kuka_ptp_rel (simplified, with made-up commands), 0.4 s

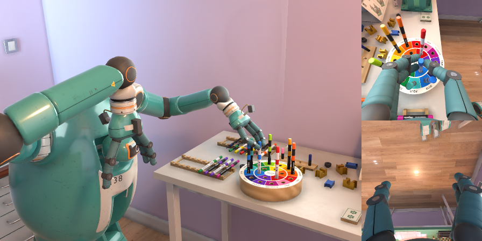R joints 108 78 -60 128 122 -99 0, 303 -189 334, 0 0 -100, 18 98 -1, 126, tips 0 -75 146, 12 74 147, -12 74 147. L joints -5 62 26 122 68 -65 96, 433 440 167, 70 -16 -70, -21 -98 1, 6, tips 0 12 145, 12 -11 146, -12 -12 147. Torso joints 477. Base. Camera 829 -924 764, -44 84 -33, 89 45 -5

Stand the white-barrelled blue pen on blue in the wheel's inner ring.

L: PTP_REL {A1 0.67, A2 1.78, A3 2.12, A4 0.46, A5 2.09, A6 -1.97, A7 1.14}
L: GRIP(13.8)
L: SET_thumb({thumb_x 0.0, thumb_y 4.9, thumb_z 0.5})
L: SET_index({index_x 0.0, index_y -5.7, index_z 0.5})
L: SET_middle({middle_x 0.0, middle_y -4.8, middle_z 0.5})
